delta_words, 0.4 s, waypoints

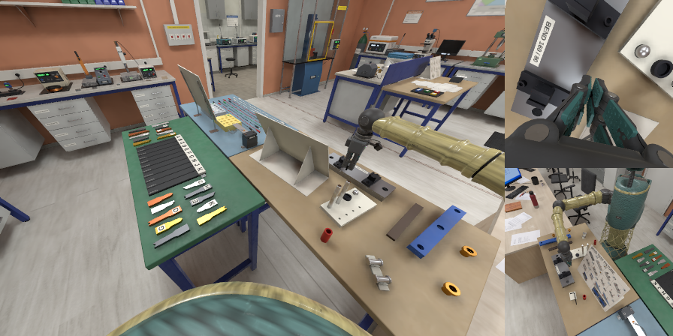R 464 520 624, -1 100 -1, -68 -2 -73, 6. Base. Camera 612, 0 65 76, 100 0 0

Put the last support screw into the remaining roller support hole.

R left 12 down 10 away 62 tipaway 1 cw 13 tipright 1 close 6 B500500501
